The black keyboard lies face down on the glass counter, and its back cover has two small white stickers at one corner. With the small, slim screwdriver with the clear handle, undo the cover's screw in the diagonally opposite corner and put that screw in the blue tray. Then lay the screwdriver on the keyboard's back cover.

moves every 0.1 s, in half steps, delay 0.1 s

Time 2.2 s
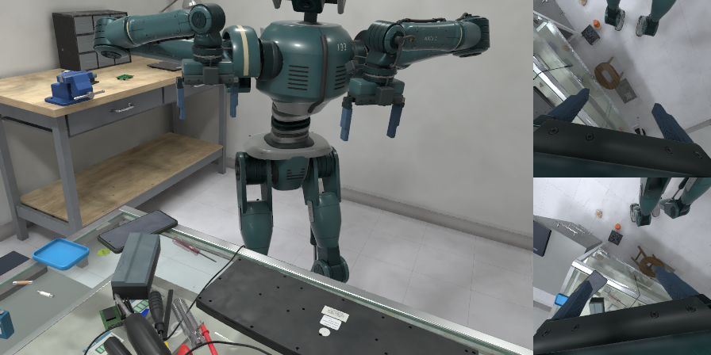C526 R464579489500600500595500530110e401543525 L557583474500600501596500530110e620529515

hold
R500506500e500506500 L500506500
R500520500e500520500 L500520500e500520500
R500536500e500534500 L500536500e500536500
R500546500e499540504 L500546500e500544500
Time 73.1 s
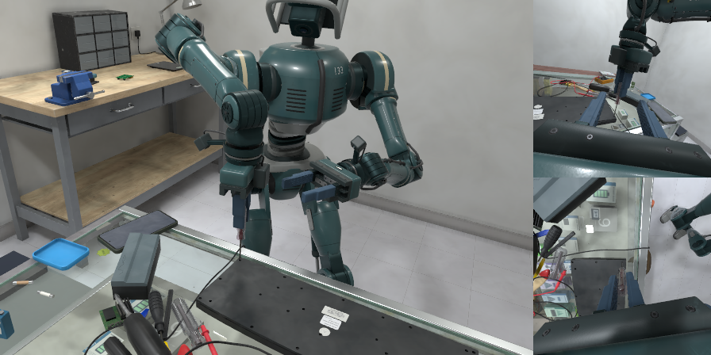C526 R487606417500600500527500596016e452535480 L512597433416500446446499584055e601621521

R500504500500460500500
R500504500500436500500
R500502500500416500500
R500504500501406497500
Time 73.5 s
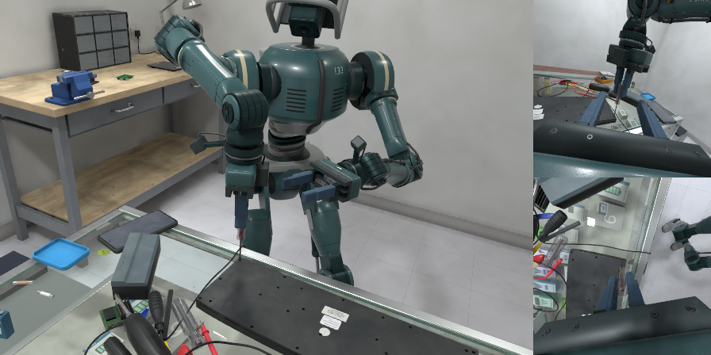C526 R488606417500600500500500600016e451536480 L512597433416500446446499584055e601621520

R498504501501406497500
R498502501500422500500
R500502500500444500500
R500504500500470500500
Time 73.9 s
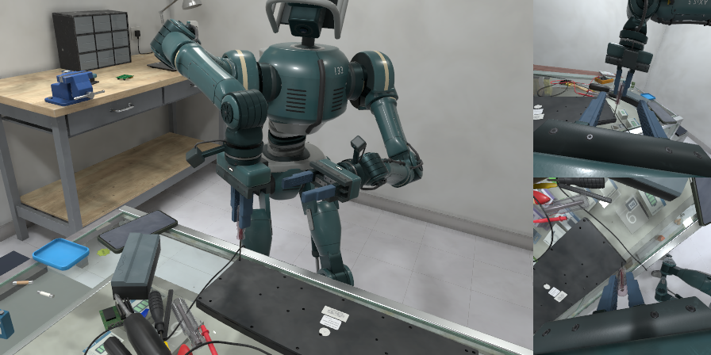C526 R487605417500600500440500580016e449538480 L512597433416500446446499584055e601621520

hold
hold
R500502500500478500500
R500502500500454500500
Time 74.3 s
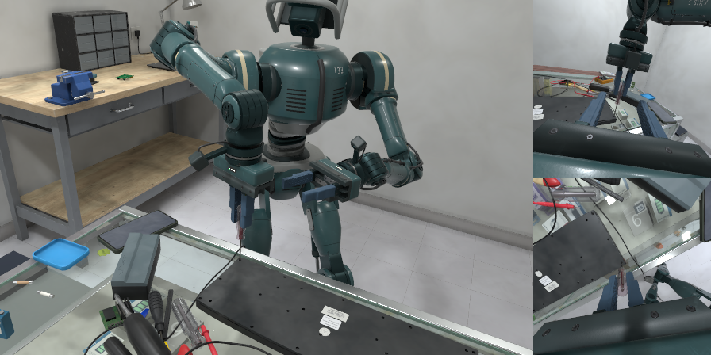C526 R487606417500600500429500571016e449538480 L512597433416500446446499584055e601621520

R500502500502430499500
R497502499502412499500
R497502499499402498500e487516498
R498502501499398498500
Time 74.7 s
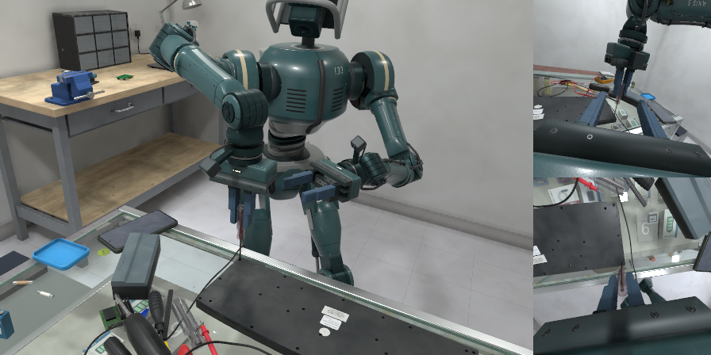C526 R487605417500600500406500533016e449540479 L512597433416500446446499584055e601621520

R500502500500398500500
R500502500500400500500
R499502498500400500500e492516496
R497502499500400500500
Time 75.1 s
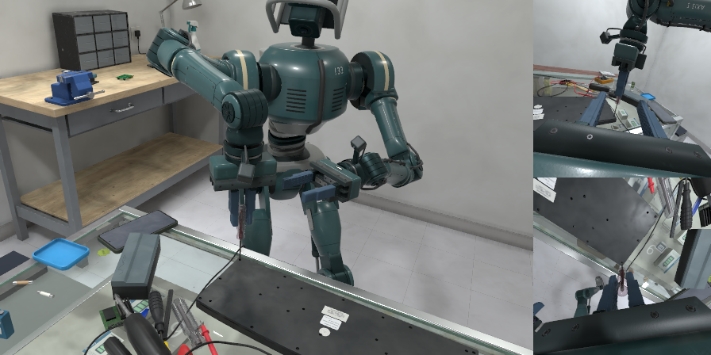C526 R487605417500600500408500461016e447542479 L512597433416500446446499584055e601621520

R497502499500400500500
R499502498500400500500
R499500498500400500500e495514498
R500500500499402498500
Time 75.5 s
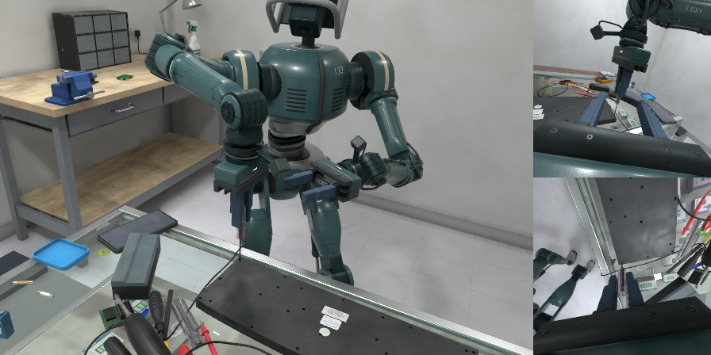C526 R487606417500600500458500409016e446544478 L512597433416500446446499584055e601621521

R500500500499400498500
R502500499497400499500e501494502
R502500499500400500500
R502498499500400500500
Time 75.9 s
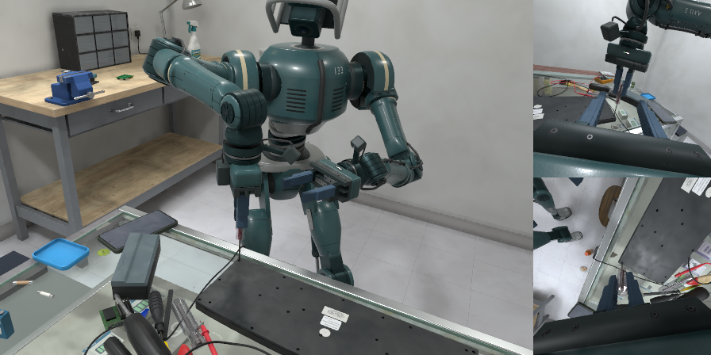C526 R487606417500600500529500404016e445546478 L512597433416500446446499584055e601621521

R500500500500400500500
R498500501500404500500e500498500
R500500500500420500500
R503498501499442498500
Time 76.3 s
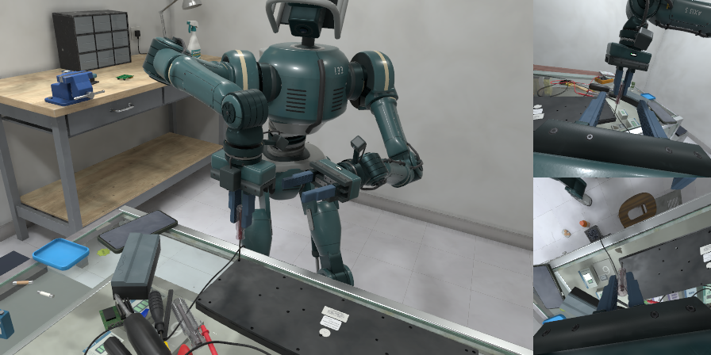C526 R487606417500600500585500448016e445546478 L512597433416500446446499584055e601621520

R500500500500468500500
hold
hold
hold
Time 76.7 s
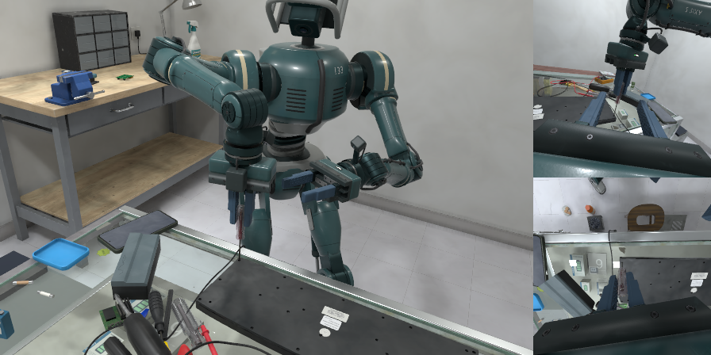C526 R487605417500600500596500473016e445546478 L512597433416500446446499584055e601621521

hold
hold
R500498500
R500494500
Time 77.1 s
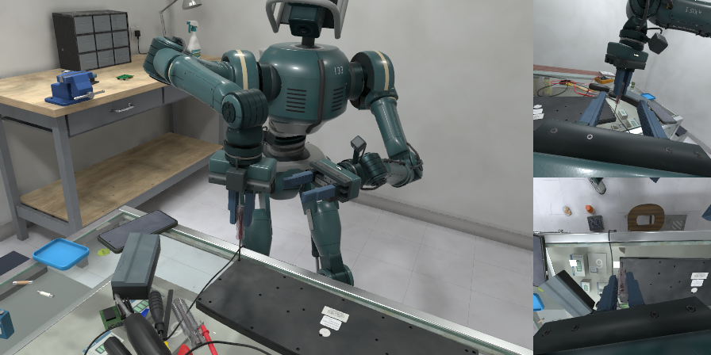C526 R487605417500600500596500473016e445546478 L512597433416500446446499584055e601621521

R500492500
R500492500
R500492500
hold
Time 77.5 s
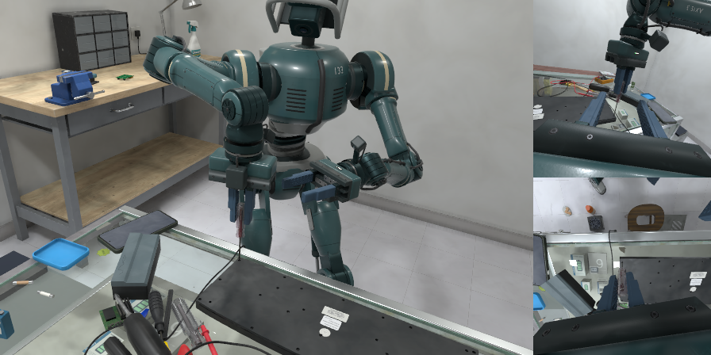C526 R487604417500600500596500473016e445545478 L512597433416500446446499584055e601621521

hold
hold
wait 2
R500494500500502500500 L500500500498500501485
R501488502500508500500
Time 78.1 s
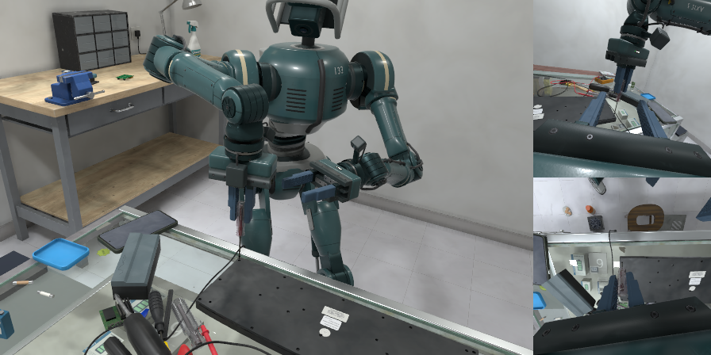C526 R487603417500600500596500473016e445545478 L512597433416500446446499584055e601621521

R499480504500514500500 L500500500500500500500
R498476511500520500500
R493476530500526500500
R490480546500532500500
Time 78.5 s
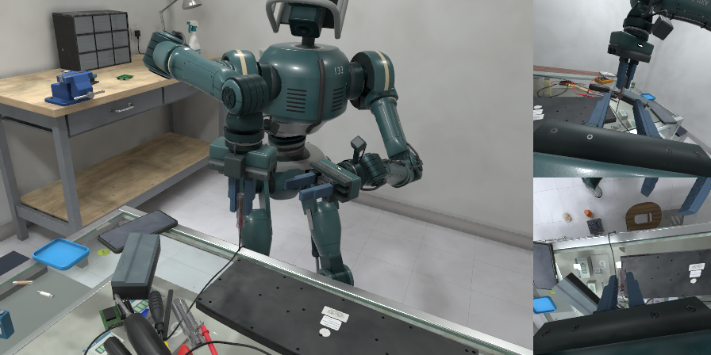C526 R487599418500600500592500462016e445543479 L512597433416500446446500584040e601621521

R487480553500534500500
R487480555502536499500
R487482555502536499500
R489484553502534499500e464498529
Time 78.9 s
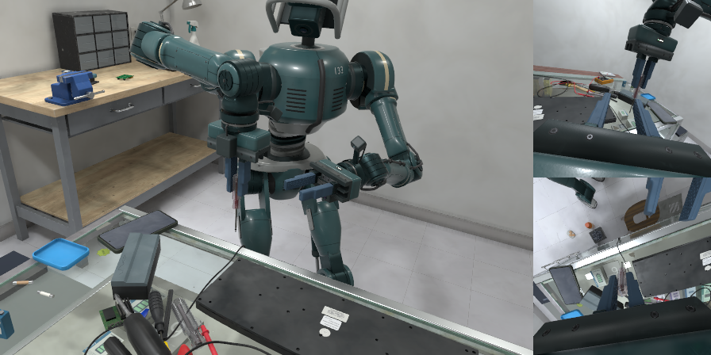C526 R484595430500600500579500439016e436540486 L512597433416500446446500584040e601621521

R490486546500528500500e470500523
R492488537501524502500e477500519
R494490525501516502500e486498513
R497494516502514499500
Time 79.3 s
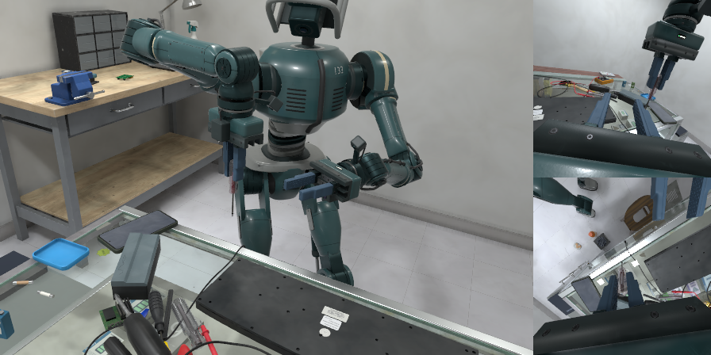C526 R482592439500600500566500425016e430539491 L512597433416500446446500584040e601621521

R498498507502524499500
R499500503500540500500 L498500501
R500500500500562500500 L493500505
R500500500500580500500 L482500510
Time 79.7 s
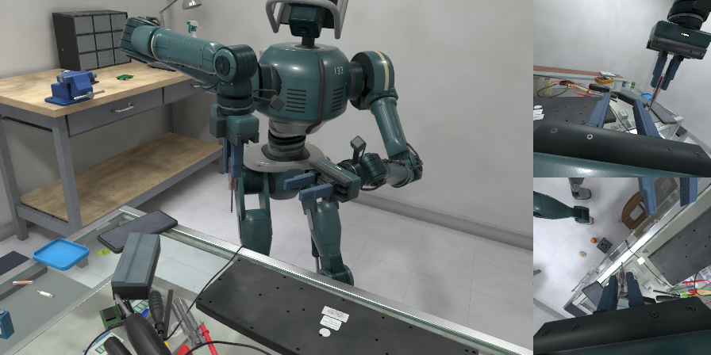C526 R482592440500600500547500412016e429538492 L512597433416500446446500584040e601621521

R500500500500590500500 L469500519
R500500500500592500500e503490503 L454500526
R500500500499592503500 L440500535
R500500500501592502500 L433500540e448526514
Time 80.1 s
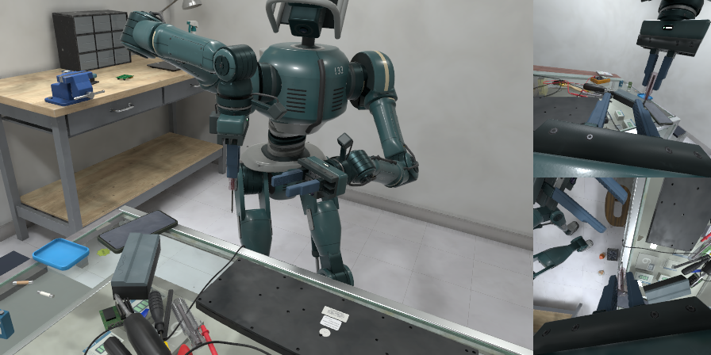C526 R482592440500600500484500401016e430536493 L504597438416500446446500584040e598622521

R500498500500592500500 L438500536e437532520
R500500500500590500500 L447500531e443526520
R500500500498572501500 L463500521
R500500500500552500500 L475502515
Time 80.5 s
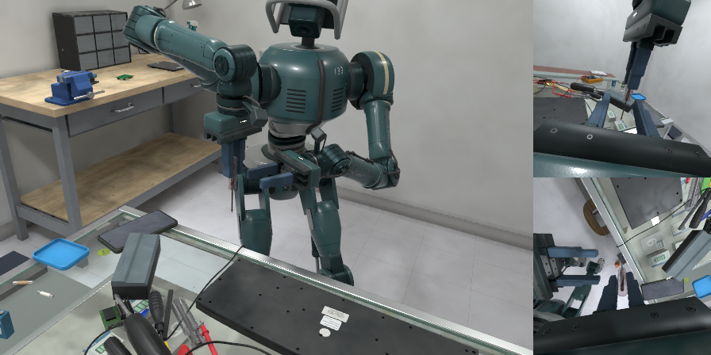C526 R482592440500600500427500432016e431533494 L492597445416500446446500584040e587627524

R500500500500528500500
R500500500 L497500503
L500500500
R502500499500500500500
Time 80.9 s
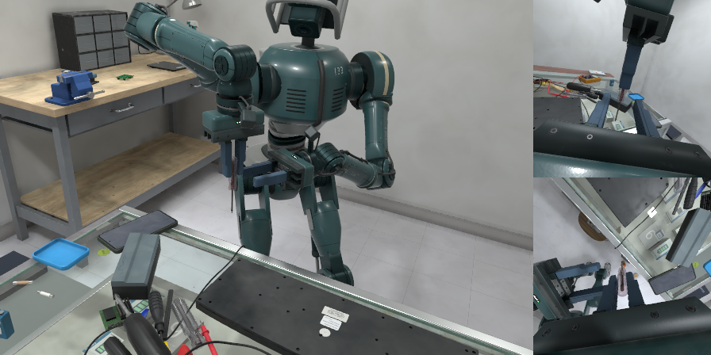C526 R482592440500600500416500446016e432531495 L490597446416500446446500584040e584628525

R500500500
hold
L497500499
L489500493
L476498487
L460498476502500499500
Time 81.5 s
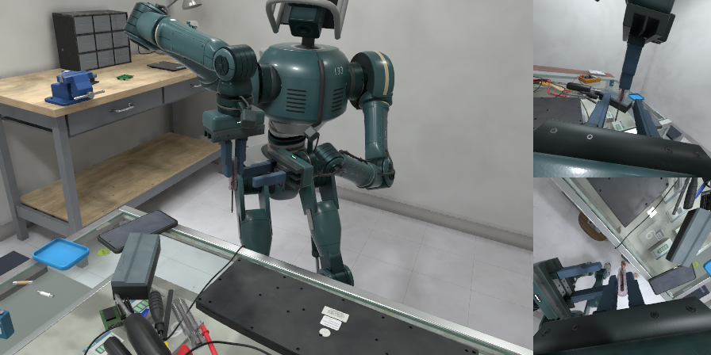C526 R482592440500600500416500446016e432531495 L489597446416500446446500584040e583628525

L449498469
L454498471
L468500481
L486500490e492486490
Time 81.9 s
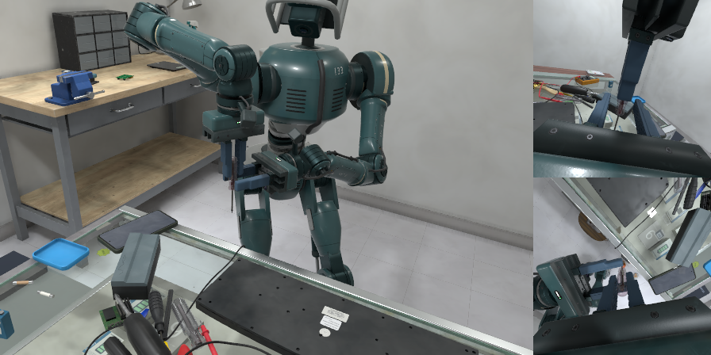C526 R482592440500600500416500446016e432531495 L480597440416500446446499584040e575622521

hold
hold
L498502501501500502460
L498500501
